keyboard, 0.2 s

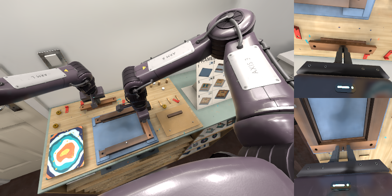R -18 564 314, 10 99 3, -34 0 94, 22. L -289 581 435, -9 97 24, -94 0 -34, 5. Base. Camera 632, 0 78 62, 100 0 0

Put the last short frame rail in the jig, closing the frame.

L> d1 r1 s1 x5
